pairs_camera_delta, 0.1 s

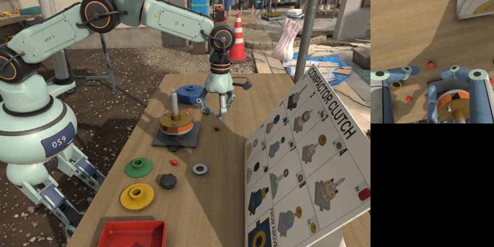R 107 -30 835, 0 88 47, -77 30 -56, 41, tips 0 -35 138, 22 12 133, -22 12 133. Base. Camera 480, -6 -85 -52

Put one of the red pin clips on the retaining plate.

position x=+1 y=+6 z=+3 rotation rx=+0.0 ry=+0.2 rz=+0.2 grip=-9 thumb thumb_x=+0 thumb_y=+9 thumb_z=-5 index index_x=-3 index_y=-1 index_z=+0 middle middle_x=+3 middle_y=-1 middle_z=+0
